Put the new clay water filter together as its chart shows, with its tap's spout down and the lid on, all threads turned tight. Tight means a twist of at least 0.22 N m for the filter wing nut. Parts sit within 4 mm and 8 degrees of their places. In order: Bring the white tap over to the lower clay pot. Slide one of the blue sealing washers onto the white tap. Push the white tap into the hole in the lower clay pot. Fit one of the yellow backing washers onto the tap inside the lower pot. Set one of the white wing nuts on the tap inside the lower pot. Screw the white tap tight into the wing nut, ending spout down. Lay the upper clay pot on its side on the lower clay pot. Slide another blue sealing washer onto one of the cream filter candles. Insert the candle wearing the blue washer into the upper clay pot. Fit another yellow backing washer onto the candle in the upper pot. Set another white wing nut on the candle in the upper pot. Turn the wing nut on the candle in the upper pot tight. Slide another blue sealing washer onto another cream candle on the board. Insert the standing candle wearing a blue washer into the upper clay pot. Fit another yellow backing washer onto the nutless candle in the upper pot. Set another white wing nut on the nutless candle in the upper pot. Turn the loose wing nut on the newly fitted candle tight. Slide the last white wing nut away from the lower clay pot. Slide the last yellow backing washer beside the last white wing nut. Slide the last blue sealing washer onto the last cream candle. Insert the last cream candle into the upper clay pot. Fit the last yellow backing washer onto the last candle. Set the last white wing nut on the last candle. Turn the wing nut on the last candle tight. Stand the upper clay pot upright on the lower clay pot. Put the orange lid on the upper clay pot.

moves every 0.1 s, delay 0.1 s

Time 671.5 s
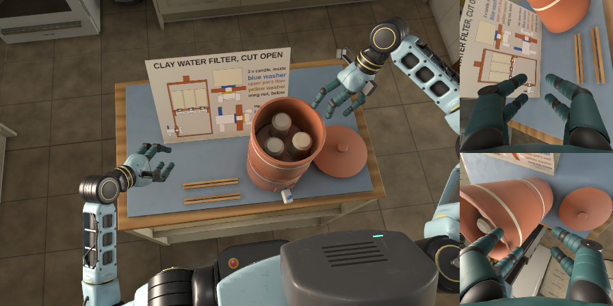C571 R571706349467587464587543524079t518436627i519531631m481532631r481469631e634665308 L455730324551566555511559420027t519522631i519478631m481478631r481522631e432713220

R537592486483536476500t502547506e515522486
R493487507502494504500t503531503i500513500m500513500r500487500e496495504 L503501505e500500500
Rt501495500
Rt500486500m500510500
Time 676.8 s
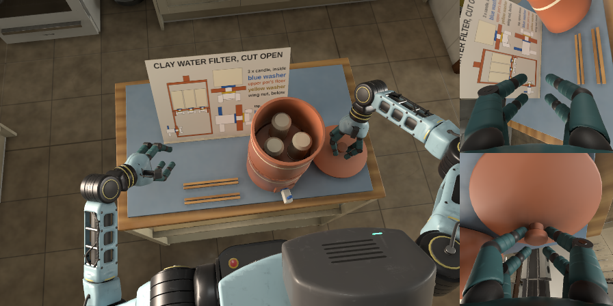C571 R592765341484587453595500467026t519478631i519520632m481517631r481484631e633685305 L456730325551566555511558420027t519522631i519478631m481478631r481522631e432715221

Rm500495500r500506500
R500500499m500495500r500506500
Rm500495500r500506500
Rm500495500r500506500
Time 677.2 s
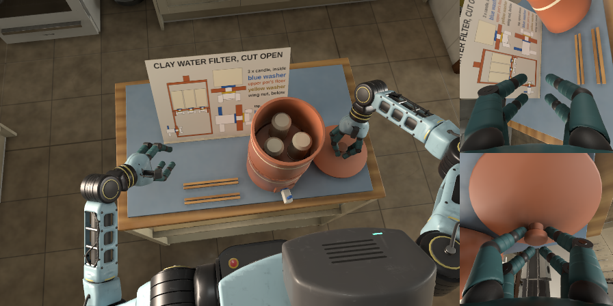C571 R592765341484587453595500467026t519478631i519520631m481512631r481491631e633685305 L456730325551566555511558420027t519522631i519478631m481478631r481522631e432715221

Rm500495500
Rm500495500
Rt500509497i500485495m500487494r500513493
Rt500518493i500472487m500475484r500526483
Rt500524489i500464480m500468476r500534474
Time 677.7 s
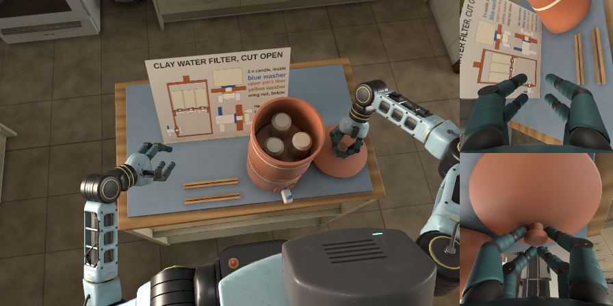C571 R592765341484587453595500467024t519479631i519519631m481507632r481495632e633685305 L456730325551566555511558420027t519522631i519478631m481478631r481522631e432715221

R500499499i500466481
R500497499m500469477
R500492499
R500485499
R500472500501500500500
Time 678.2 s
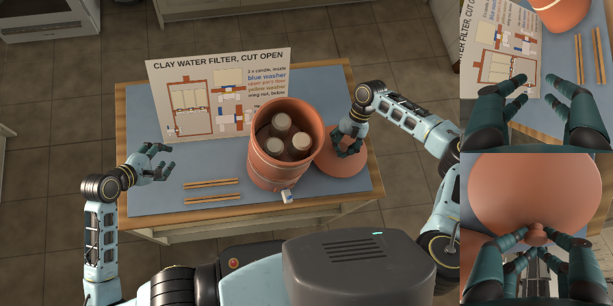C571 R592764341484586452595499468019t519482630i519517630m481506630r481496631e633685305 L456730325551566555511558420027t519522631i519478631m481478631r481522631e432715221

R501458501502500500500
R502443504503500500500e514475496
R502433505504500501500e515472495
R503427506504500501500e514471494
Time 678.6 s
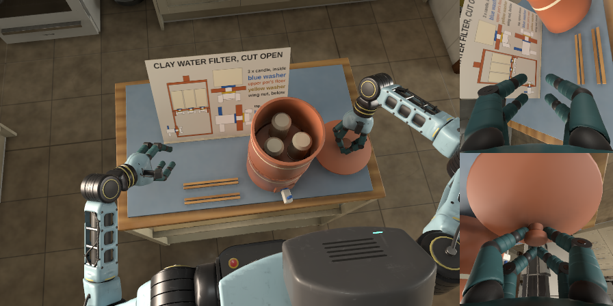C571 R592754341484587454595500467019t519482629i519517630m481506630r481496631e637681303 L456730325551566555511558420027t519522631i519478631m481478631r481522631e432715221

R503425506504500501500e511474495
R503424506504500500500e508474496
R501424506504500500500e504474499
R500423506505500500500
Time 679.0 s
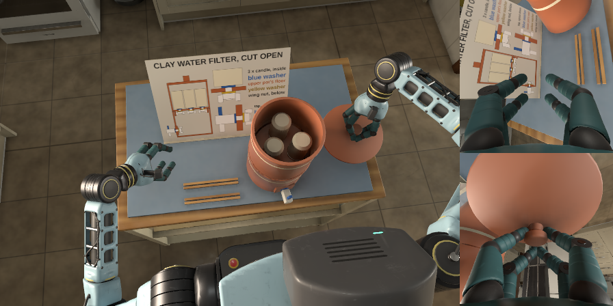C571 R593731344483589458595502467019t519482629i519517630m481506630r481496631e642672301 L456730325551566555511558420027t519522631i519478631m481478631r481522631e432715221

R498423505505500501500
R497423504505499501500
R497424504505499501500e495468501
R495425503506499501500e492461502
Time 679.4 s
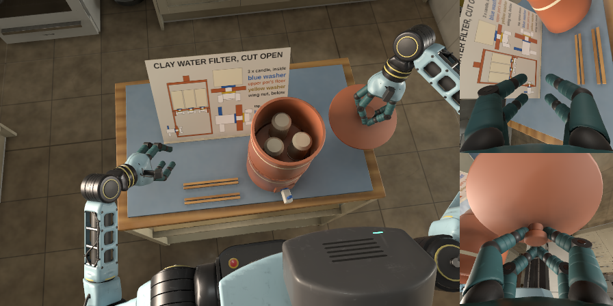C571 R593707346483591463594505467019t519482629i519517630m481506630r481496631e642664301 L456730325551566555511558420027t519522631i519478631m481478631r481522631e432715221

R493427503506499501500e490453499
R484437498504498500500e485455501
R471453492501496499500e479459504
R455470485498493498500e473464507
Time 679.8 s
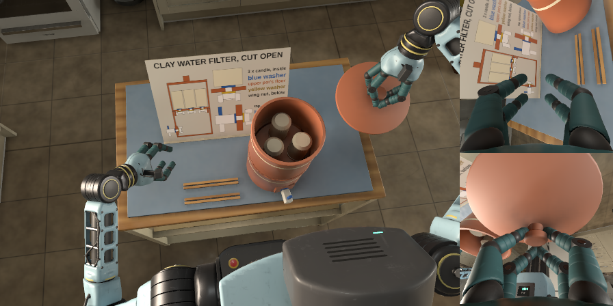C571 R591685347483593468595507469019t519482629i519517630m481506630r481496631e640651301 L456730325551566555511558420027t519522631i519478631m481478631r481522631e432715221

R443484481496491498500e466470512
R435493477494490498500e461478516
R431498475494489498500e457486519
R430499474493489498500e452492521
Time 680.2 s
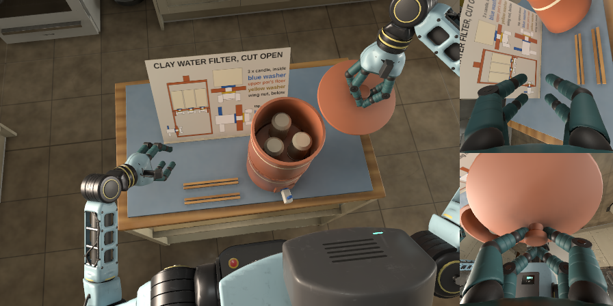C571 R575678342488592464597504477019t519482629i519517630m481506630r481496631e630641304 L456730325551566555511558420027t519522631i519478631m481478631r481522631e432715221

R430500474493489499500e449495520
R432501474493489499500e446498518
R436503476493490500500e447500515
R447507480494492500500
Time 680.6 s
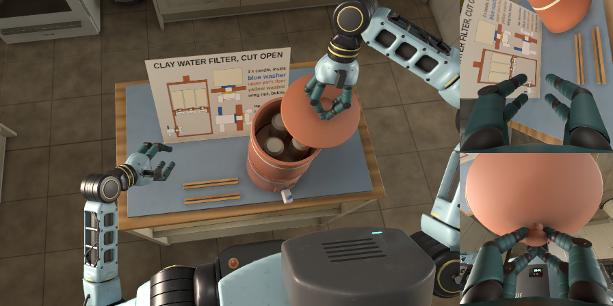C571 R553678335495589455599500489019t519482629i519517630m481506630r481496631e614638311 L456730325551566555511558420027t519522631i519478631m481478631r481522631e432715221

R464514485496495500500
R480517491
R493517495
R499512498
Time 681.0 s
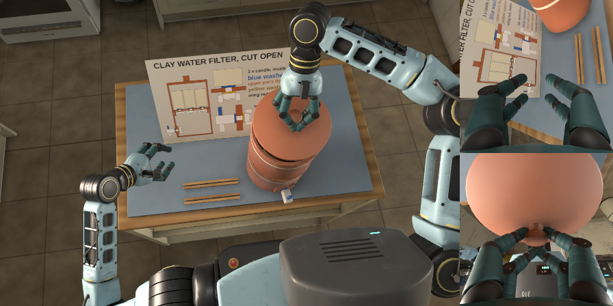C571 R538682329499587450600499497019t519482629i519517630m481506630r481496631e603639314 L455731325551566555511558420027t519522631i519478631m481478631r481522631e432714221

R501506498500500501500
hold
hold
hold
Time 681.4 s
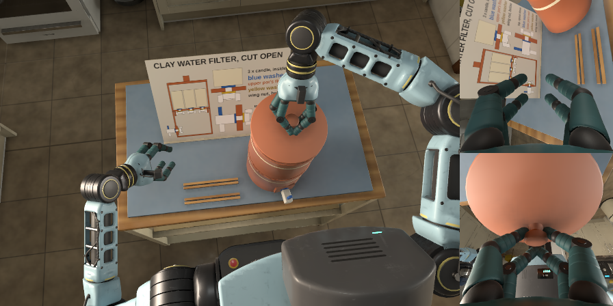C571 R538685329499586450600499497019t519482629i519517630m481506630r481496631e603641315 L456730325551566555511558420027t519522631i519478631m481478631r481522631e432714221

hold
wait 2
R503498499t500521491i501466480
hold
hold
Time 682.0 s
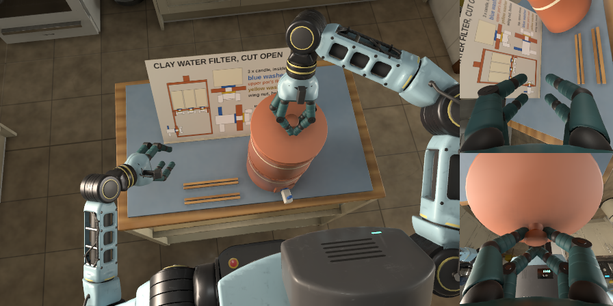C571 R538685329499586450600500497019t519482629i519517630m481506630r481496631e603641315 L455730325551566555511558420027t519522631i519478631m481478631r481522631e432715221

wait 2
R502499499500500500500
R502501501498500499500
R503503502497500499500
R502504502
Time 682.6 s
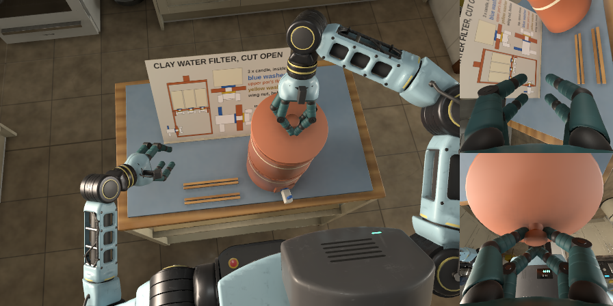C571 R538685329499586449600499497019t519482629i519517630m481506630r481496631e603641315 L455730325551566555511558420027t519522631i519478631m481478631r481522631e432714221

R502505501
R501506499
R502506498
R502505498
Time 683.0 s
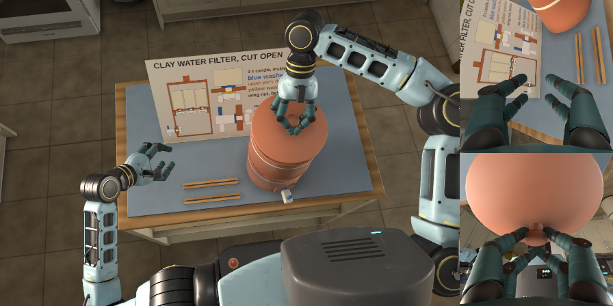C571 R538687330500585447600499497019t519482629i519517630m481506630r481496631e602643315 L455730325551566555511558420027t519522631i519478631m481478631r481522631e432714221

R502505499
R501504499
R501504499
R501504499
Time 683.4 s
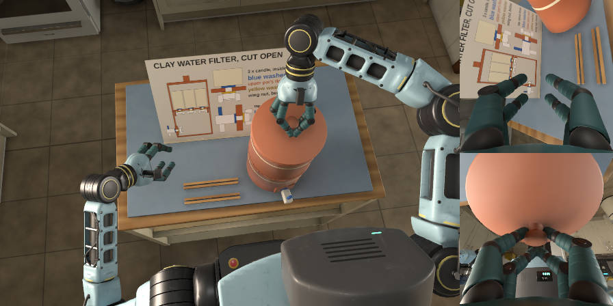C571 R538690330500585447600499497019t519482629i519517630m481506630r481496631e602644316 L456730325551566555511558420027t519522631i519478631m481478631r481522631e432715221

R501504499
R502505499
R501498499
hold
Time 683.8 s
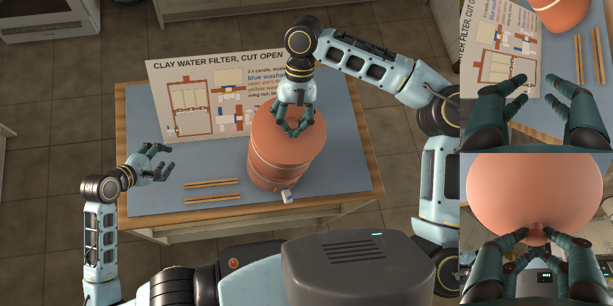C571 R538690330499585447600499497019t519482629i519517630m481506630r481496631e602644316 L456730325551566555511558420027t519522631i519478631m481478631r481522631e432714221

hold
hold
hold
hold
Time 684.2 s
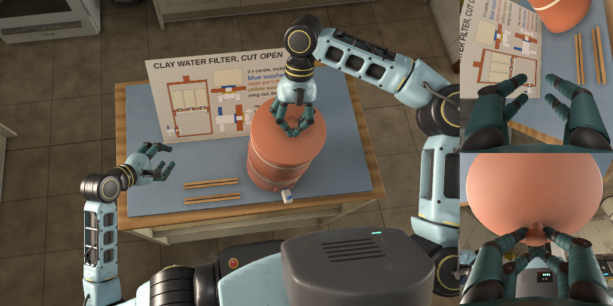C571 R538690330499585447600499497019t519482629i519517630m481506630r481496631e602644316 L455730325551566555511558420027t519522631i519478631m481478631r481522631e432715221

R501500498500500500500t500512496i501480491m500481489r500520488
Rt500501499i500498499m500498499r500502499
Rt500498500i500502500m500502500r500498500
Rt500496500i500504500m500503500r500496500
Rt500490501i500509500m500513500r500487500
Rt500480501i500519500m500524500r500474500
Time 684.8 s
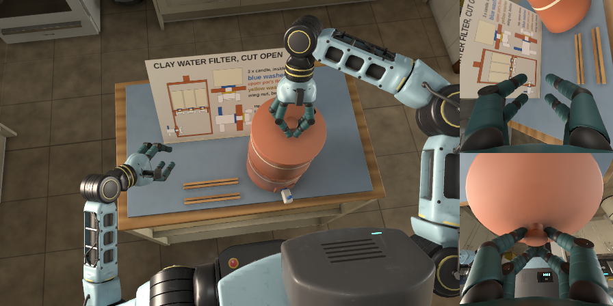C571 R538690330500585447600499497026t519479629i519520630m481509631r481493631e602644316 L456730325551566555511558420027t519522631i519478631m481478631r481522631e432714221

Rt500478501
Rt500488500i500507500
Rt500502500i500500501
Rt500509501
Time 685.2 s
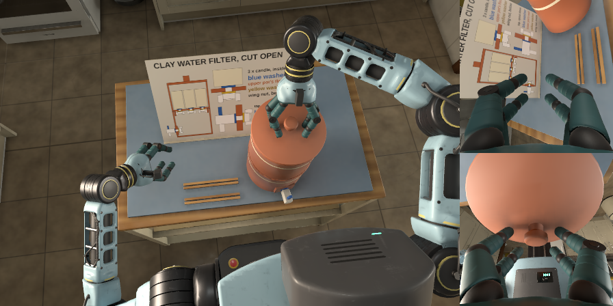C571 R538691330500585447600499497061t519458631i519535631m481531631r481469631e602644316 L455730325551566555511558420027t519522631i519478631m481478631r481522631e432714221

hold
Rt500504500i500499500m500501500r500499500
hold
hold
Rt500501500
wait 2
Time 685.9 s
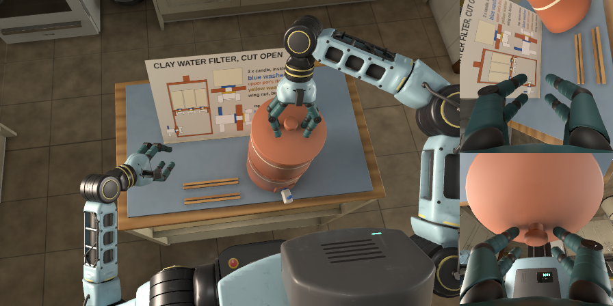C571 R538690330500585447600499497050t519467631i519533631m481533631r481467631e602644316 L455730325551566555511558420027t519522631i519478631m481478631r481522631e432714221

hold
R502497499
R502491499502500500500
R502483500504500501500
R502473501506500501500
R503464504509500501500t500499500
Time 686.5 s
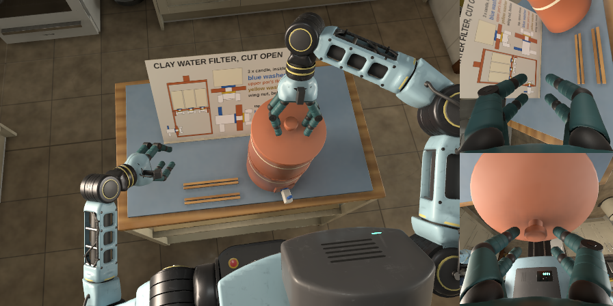C571 R538688330499586449600499497050t519467631i519533631m481533631r481467631e603643316 L455730325551566555511558420027t519522631i519478631m481478631r481522631e432714221

R506456508513500501500
R511452514518500502500
R515448519522500502500e509470483
R517450520522500502500e510471482
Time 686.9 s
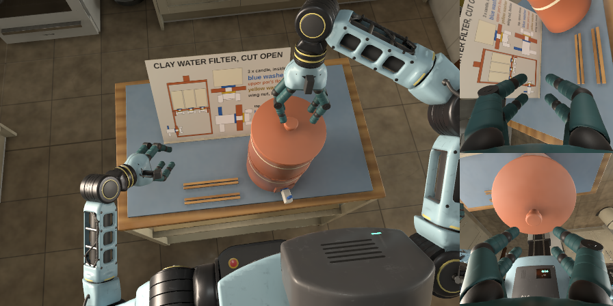C571 R540674334498593462600501497050t519467631i519533631m481533631r481467631e604637313 L455730325551566555511558420027t519522631i519478631m481478631r481522631e432714221

R516458517519500502500
R512470512514500501500
R507483507
hold
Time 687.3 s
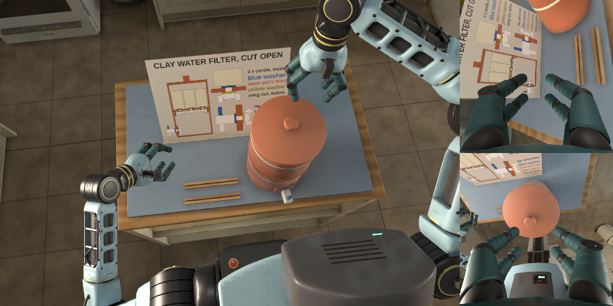C571 R544661340496598482600504497050t519467631i519533631m481533631r481467631e607629308 L456730325551566555511558420027t519522631i519478631m481478631r481522631e432714221

hold
hold
hold
hold
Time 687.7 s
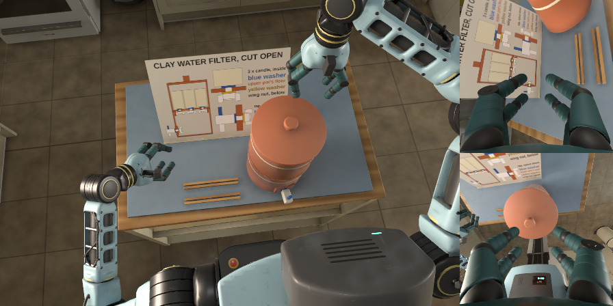C571 R545660341496599483600503497050t519467631i519533631m481533631r481467631e607628307 L455730325551566555511558420027t519522631i519478631m481478631r481522631e432714221

hold
hold
hold
hold
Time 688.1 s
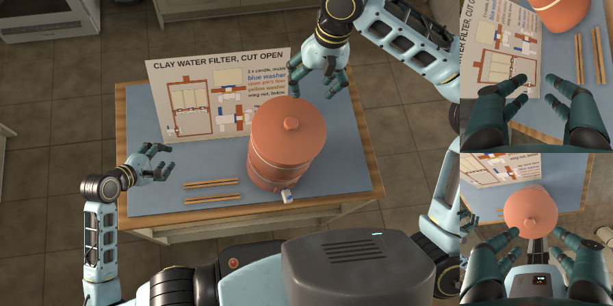C571 R545660340496599483600503497050t519467631i519533631m481533631r481467631e607628307 L456730325551566555511558420027t519522631i519478631m481478631r481522631e432714221

hold
hold
hold
hold
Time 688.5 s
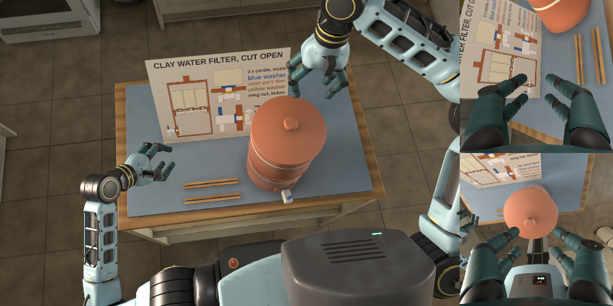C571 R545660340496599483600503497050t519467631i519533631m481533631r481467631e607628307 L456730325551566555511558420027t519522631i519478631m481478631r481522631e432714221

done
